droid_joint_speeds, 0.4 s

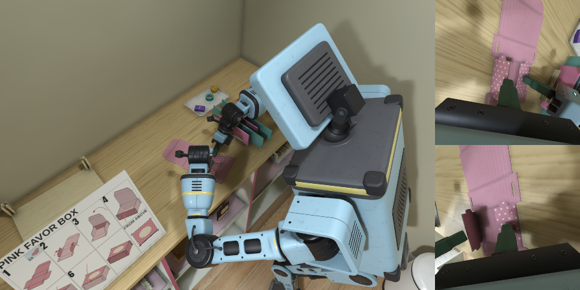R joints 96 33 -79 99 -105 62 61, 537 -46 839, 17 46 -87, 8 -89 -45, 0. L joints 84 27 -57 102 -116 83 64, 534 47 882, 20 -41 -89, -1 -91 42, 0. Torso joints 397. Base. Camera 144 628 1867, 31 -55 -78, -88 -47 -1

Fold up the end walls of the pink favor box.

[-0.02, 0.00, 0.00, -0.02, 0.01, -0.02, -0.02, 1.00, 0.19, 0.08, 0.01, -0.21, 0.30, 0.14, -0.74, 1.00, 0.000, 0.000, 0.000, 0.000]
